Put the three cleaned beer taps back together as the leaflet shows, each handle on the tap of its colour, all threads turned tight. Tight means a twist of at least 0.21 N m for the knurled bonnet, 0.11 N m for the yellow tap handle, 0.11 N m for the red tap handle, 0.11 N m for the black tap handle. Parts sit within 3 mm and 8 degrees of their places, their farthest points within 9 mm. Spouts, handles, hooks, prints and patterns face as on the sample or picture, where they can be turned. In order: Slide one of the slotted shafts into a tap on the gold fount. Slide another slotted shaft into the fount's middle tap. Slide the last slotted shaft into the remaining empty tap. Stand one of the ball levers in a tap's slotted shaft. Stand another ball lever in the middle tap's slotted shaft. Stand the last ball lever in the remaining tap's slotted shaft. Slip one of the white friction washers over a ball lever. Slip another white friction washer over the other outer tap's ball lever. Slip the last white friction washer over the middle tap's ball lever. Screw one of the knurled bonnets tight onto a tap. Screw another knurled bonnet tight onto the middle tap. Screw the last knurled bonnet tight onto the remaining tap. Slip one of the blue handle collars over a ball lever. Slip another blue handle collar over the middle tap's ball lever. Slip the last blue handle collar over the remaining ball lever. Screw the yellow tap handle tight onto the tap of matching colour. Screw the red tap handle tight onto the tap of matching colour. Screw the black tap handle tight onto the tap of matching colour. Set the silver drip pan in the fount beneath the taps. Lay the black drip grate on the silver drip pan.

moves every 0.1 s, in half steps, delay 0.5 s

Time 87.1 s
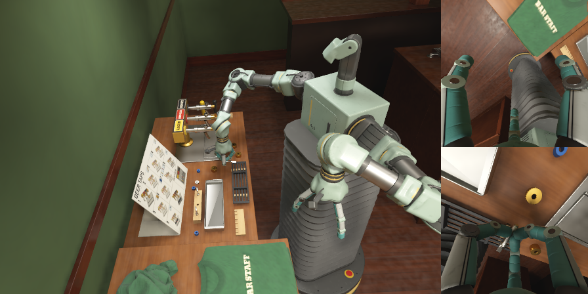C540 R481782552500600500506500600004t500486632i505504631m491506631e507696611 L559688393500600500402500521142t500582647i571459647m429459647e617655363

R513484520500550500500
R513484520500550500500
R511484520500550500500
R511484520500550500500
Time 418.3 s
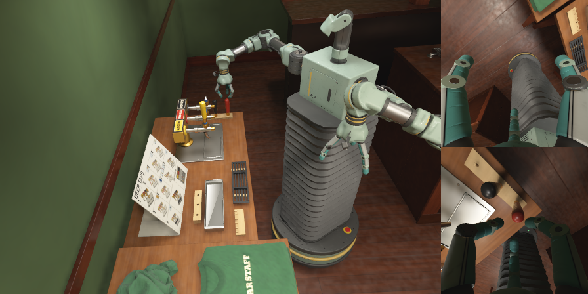C540 R485758678501600500596499528043t500470646i525515646m474514646e550681697 L591688450500600500400500503142t500582647i571459647m429459647e653656430

hold
hold
hold
hold
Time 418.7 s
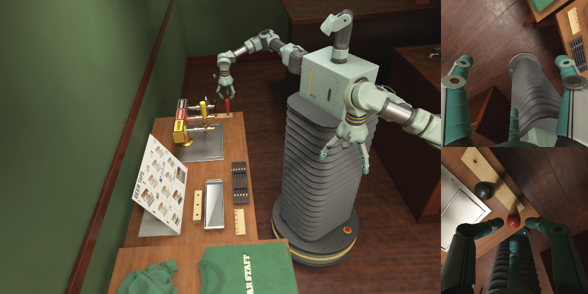C540 R486761680500600500594500535043t500470646i525515646m474514646e551682697 L591688450500600500400500503142t500582647i571459647m429459647e653656430

hold
R504496498
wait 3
R502522498
R502544496502500500500
R500558496
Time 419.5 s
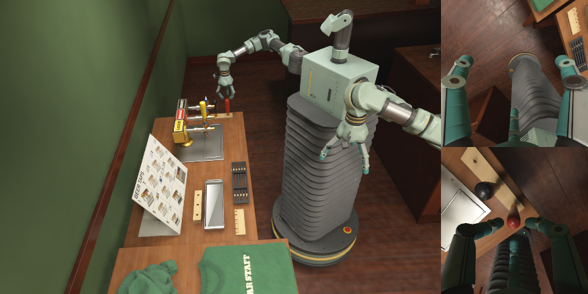C540 R486761680500600500593500536043t500470646i525515646m474514646e551682697 L591688450500600500400500503142t500582647i571459647m429459647e653656430

R500556498
R502544500
R502532500500500502500
R502518500
hold
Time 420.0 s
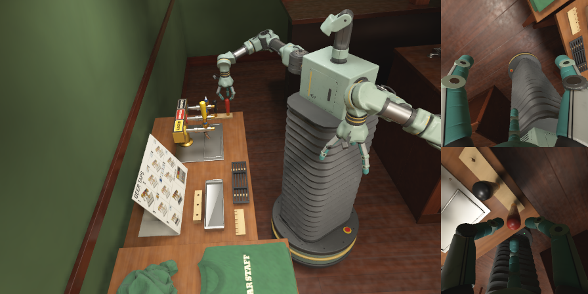C540 R486764680500600500593500536043t500470646i525515646m474514646e550682697 L591688450500600500400500503142t500582647i571459647m429459647e653656430

hold
Rt500503500i497498500m504498500
Rt500504500i496498500
Ri496498500m504498500
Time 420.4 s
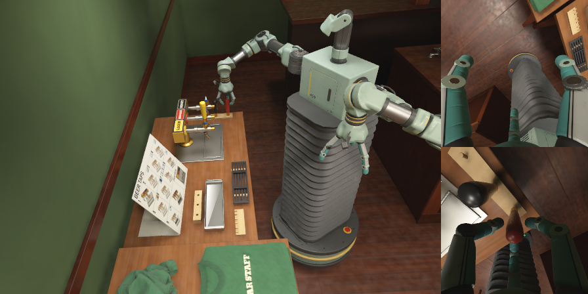C540 R485773680501600500593499536043t500470646i525515646m474514646e547683696 L591688450500600500400500503142t500582647i571459647m429459647e653656430

Rt500504500i496498500m504498500
Rt500504500i496498500m504498500
Ri496498500m504498500
Rt500504500i496498500m504498500
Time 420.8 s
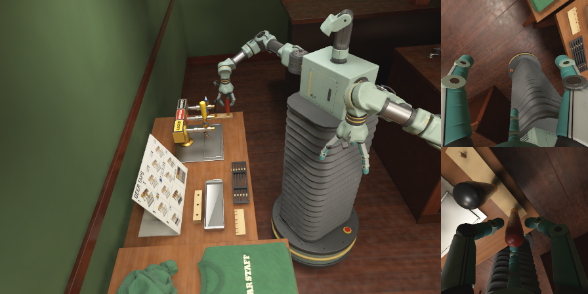C540 R485774680500600500593500536040t500472646i524514646m476514647e546683695 L591688450500600500400500503142t500582647i571459647m429459647e653656430

Rt500504500i496497500m504498500
Rt500499500i499499499m501499499
Rt500504498i493495496m507496496
Rt500509496i487492493m513492493
